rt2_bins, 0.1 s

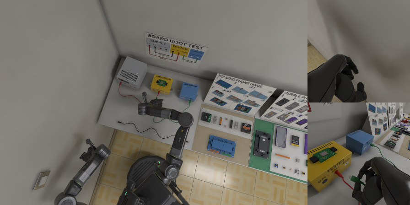R 473 -517 82, 35 -31 -88, -65 -76 2, 2, tips 18 34 106, 19 57 108, 6 45 62, -10 44 55, -22 43 50. L 524 96 178, 50 1 -87, 1 -100 -1, 14, tips 17 -26 107, 17 -67 108, 7 -43 74, -10 -40 66, -22 -39 60. Base. Camera 219 -235 1416, 19 -18 -97, -69 -72 0

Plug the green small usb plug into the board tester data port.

0 123 122 119 128 126 115 255 128 128 128 128 128 128 128 128 128 128 128 128 128 128 128 128 128 128 128 128 128 217 128 128 128 128 128 128 128 128 128 128 128 128 128 128 128 128 128 128
